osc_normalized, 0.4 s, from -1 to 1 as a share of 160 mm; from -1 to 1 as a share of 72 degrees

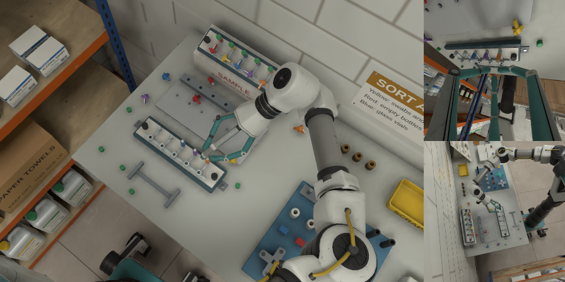R 472 -61 101, -54 39 -75, -67 -73 11, 18, tips 0 -17 199, 13 8 198, -12 7 198. Base. Camera 191 -249 1006, 32 20 -92, 54 -84 0

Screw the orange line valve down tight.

[-0.001, 0.003, 0.029, 0.122, -0.222, 0.317, 0.74, 0.000, 0.000, 0.000, 0.000, 0.000, 0.000, 0.000, 0.000, 0.000, 0.000, 0.000, 0.000]
